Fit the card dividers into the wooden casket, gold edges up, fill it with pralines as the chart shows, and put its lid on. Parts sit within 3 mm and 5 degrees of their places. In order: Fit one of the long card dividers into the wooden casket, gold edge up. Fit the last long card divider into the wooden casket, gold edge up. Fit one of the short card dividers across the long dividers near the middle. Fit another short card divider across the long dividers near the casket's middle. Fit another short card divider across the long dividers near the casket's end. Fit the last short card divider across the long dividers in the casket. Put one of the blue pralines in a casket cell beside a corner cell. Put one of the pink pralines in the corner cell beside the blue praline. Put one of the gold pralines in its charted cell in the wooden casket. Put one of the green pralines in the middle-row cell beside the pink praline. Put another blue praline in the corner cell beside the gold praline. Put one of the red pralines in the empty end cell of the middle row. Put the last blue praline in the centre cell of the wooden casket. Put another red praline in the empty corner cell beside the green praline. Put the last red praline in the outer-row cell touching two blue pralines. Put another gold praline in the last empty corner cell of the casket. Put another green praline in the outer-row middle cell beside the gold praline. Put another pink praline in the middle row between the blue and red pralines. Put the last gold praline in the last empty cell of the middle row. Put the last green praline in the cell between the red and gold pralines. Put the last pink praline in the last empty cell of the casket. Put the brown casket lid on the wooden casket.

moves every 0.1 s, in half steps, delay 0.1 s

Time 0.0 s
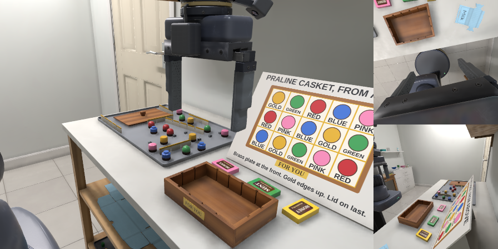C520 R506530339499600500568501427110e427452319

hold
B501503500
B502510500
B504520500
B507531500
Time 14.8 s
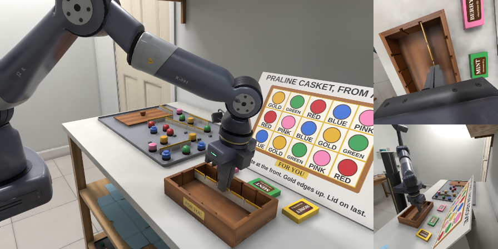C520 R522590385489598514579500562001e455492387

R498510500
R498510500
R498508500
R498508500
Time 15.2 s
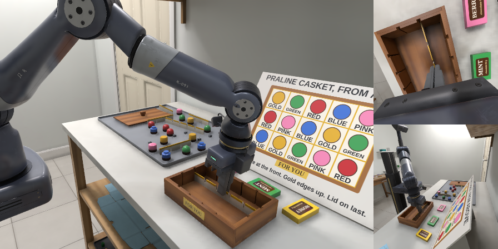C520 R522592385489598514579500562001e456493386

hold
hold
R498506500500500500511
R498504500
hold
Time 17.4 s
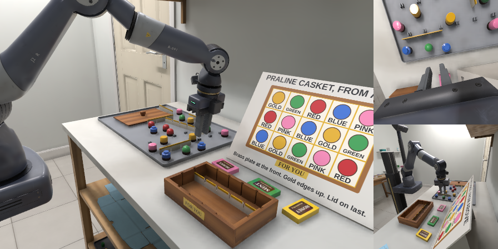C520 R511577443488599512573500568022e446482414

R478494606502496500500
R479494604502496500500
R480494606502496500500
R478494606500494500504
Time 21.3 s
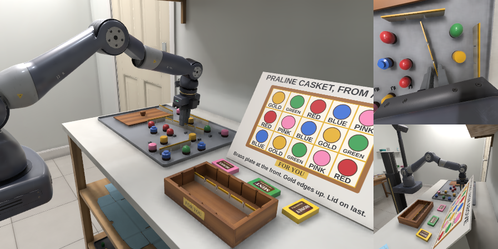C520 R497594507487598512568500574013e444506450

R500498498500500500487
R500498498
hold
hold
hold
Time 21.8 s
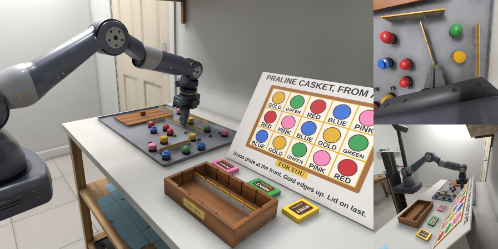C520 R497594507487599512568500574001e444506450

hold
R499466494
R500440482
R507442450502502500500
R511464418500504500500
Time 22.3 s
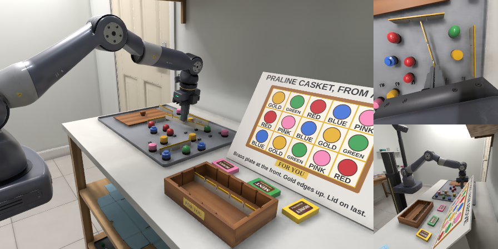C520 R498587506487599512568500574001e443502448

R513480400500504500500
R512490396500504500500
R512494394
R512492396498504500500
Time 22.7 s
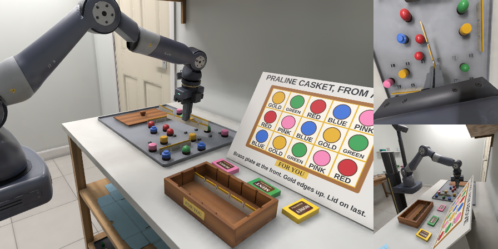C520 R500582486488598513570499572001e443490437

R512492396
R512494396500504500500
R512494396500504500500
R512492396498504500500
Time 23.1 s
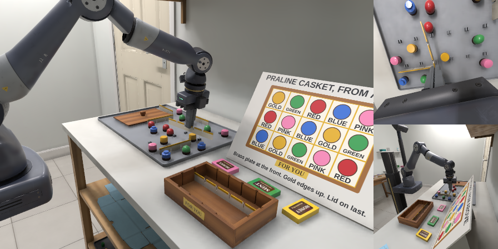C520 R503581464488598513572499570001e443483425

R512494394
R512494396500504500500
R512494396500504500500
R511492398498504500500
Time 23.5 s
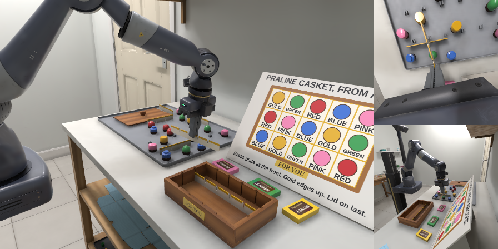C520 R506580441488598513574500568001e443479414

R510494396
R512494396500504500500
R512494394500504500500
R512492396500504500500
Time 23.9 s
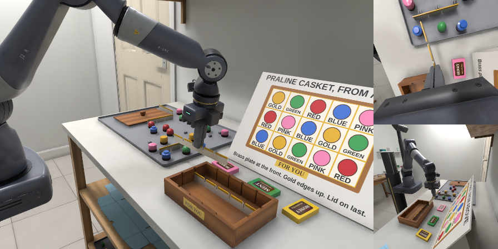C520 R509579419488598514575500566001e444478403

R511492398
R511494398498504500500
R512496396
R511498400498504500500
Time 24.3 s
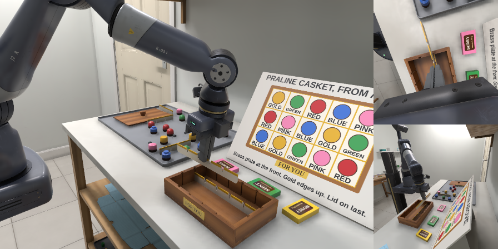C520 R512578396488598514577500563001e445479392

R507512423
R503526455
R502520479
hold
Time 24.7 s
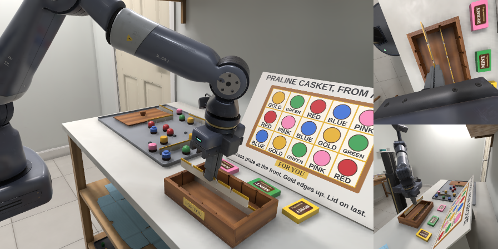C520 R514580380488598514578500562001e447482384

R498500500500500498500
hold
hold
hold
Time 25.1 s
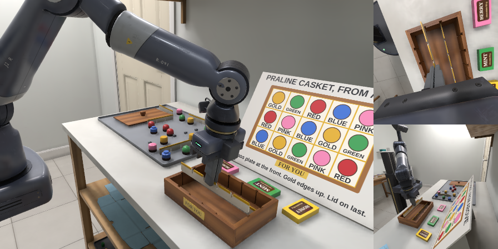C520 R514581379489598514578500562001e447483384

hold
R498498502
hold
R498498502
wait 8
R500508500
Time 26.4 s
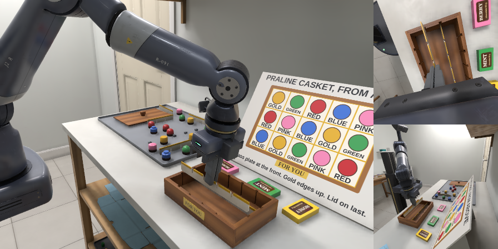C520 R514581379489598514578500562001e447483384

R500514498
R500514498
R498510500
R498508500
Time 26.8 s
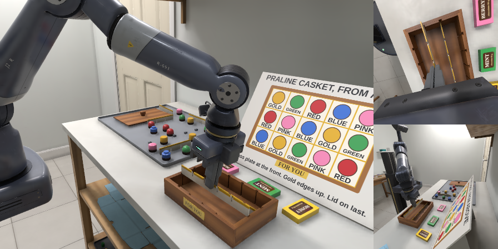C520 R514584379489598514578500562001e448484384

R498508500
hold
hold
hold
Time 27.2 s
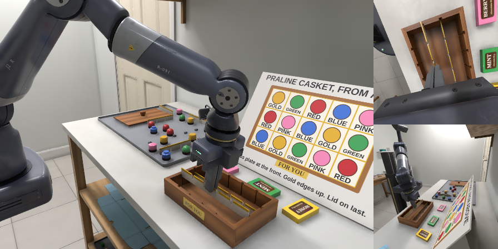C520 R514586379489598514578500562001e449484384

R500502500
R500504500
R500506500
R498508500
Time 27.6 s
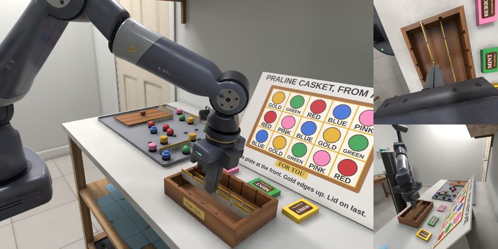C520 R514586379489598514578500562001e449485384

R498510500
R498510500
R498510500
R500510500
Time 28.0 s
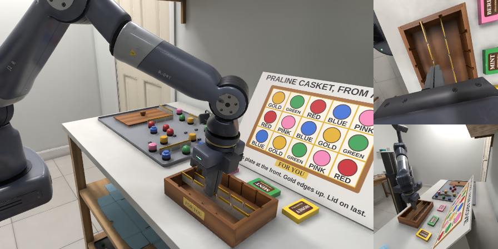C520 R514589379489598514578500562001e450486383

R500510500
R498510500
R498510500
R498510500
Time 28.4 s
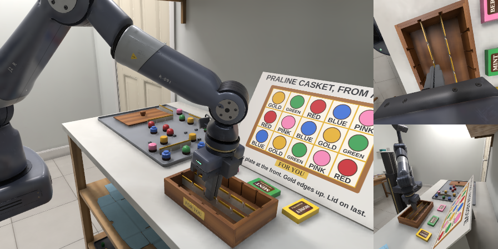C520 R514591379489598514578500562001e451487383

R498510500
R498510500
R498510500
R498512500
hold
R500500500
hold
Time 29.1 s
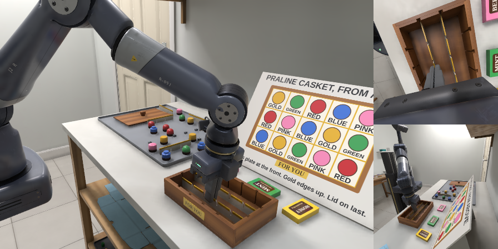C520 R514592379489598514578500562001e451488383

hold
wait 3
R498498500500502500511
hold
R498496500500500500500
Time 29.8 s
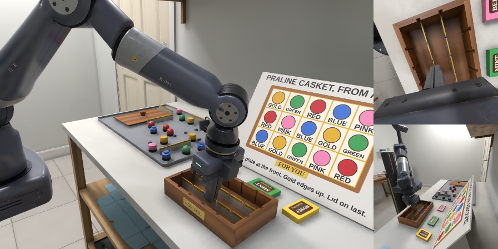C520 R514592379489598514579500562002e451488383

hold
hold
hold
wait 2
R497466505
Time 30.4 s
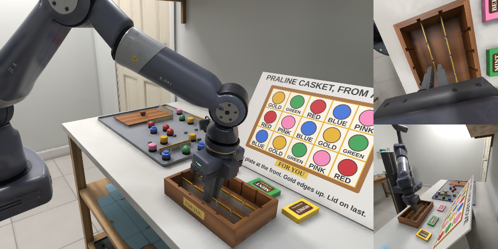C520 R514592379489598514579500562012e451487383

R496436511500502500500
R490438522500510500500
R485462536500522500503
R483480548500532500500
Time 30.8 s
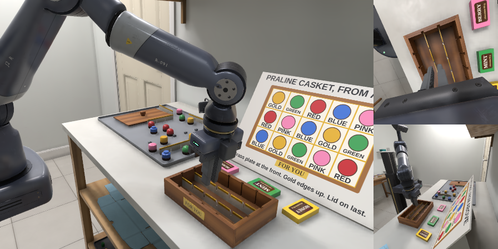C520 R513582382490598514582500557012e447482385

R482490556500536500500
R479496559502538500500
R477496561502538500504
R478496563500540500500
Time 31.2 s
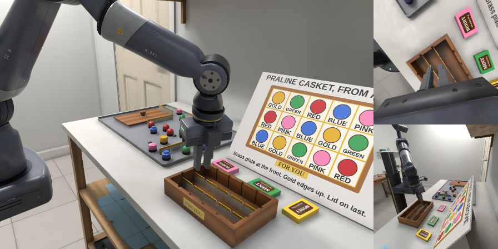C520 R509580394494598517594500533018e442477390

R478496563500538500500
R477496561502538500500
R477496561502538500504
R478496563500538500500
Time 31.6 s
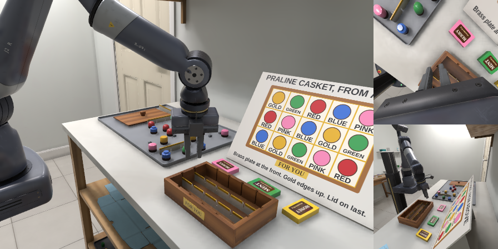C520 R504579408499598518600500504022e437472396

R477496561500538500500
R477496561500538500500
R477498561502538500503
R478496563502538500500
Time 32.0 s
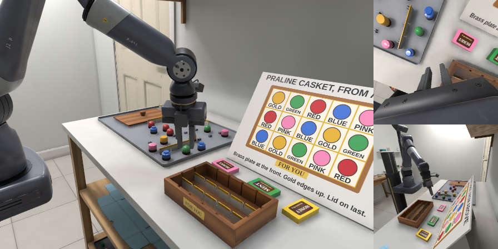C520 R499579422504599516597500475026e432468402

R477496561502540500500
R477496561500538500500
R477496561500538502504
R477496561502538500500
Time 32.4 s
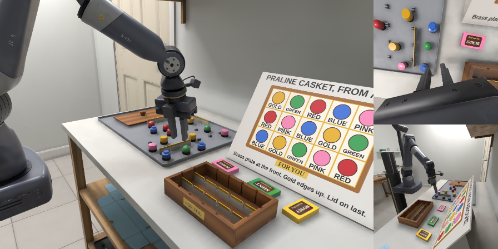C520 R495578435509599514586500448029e427466408

R477498559502538500500
R480498553500538500500
R484500546500536500500
R489514539502526500500
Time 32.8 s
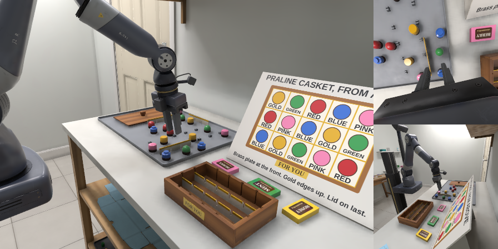C520 R490578447513599511567499426030e424465415

R492526532502514500503
R497520517
R499508504
hold
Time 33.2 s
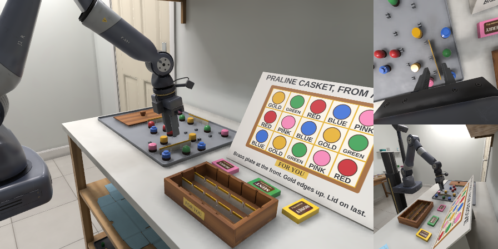C520 R489582453514598510560499420033e425467419

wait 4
R500498498
hold
R500498498
hold
hold
R500500498
hold
hold
hold
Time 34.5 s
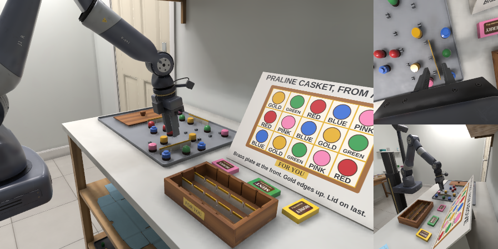C520 R489582453514598510560500420033e425467419

hold
R502518500500500500480
R505538503
R505546503
R503540504
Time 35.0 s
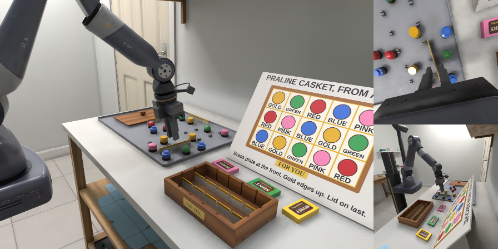C520 R490587453514598510560500420015e428469420

R502534502
R502526502
R502514502
R500504500
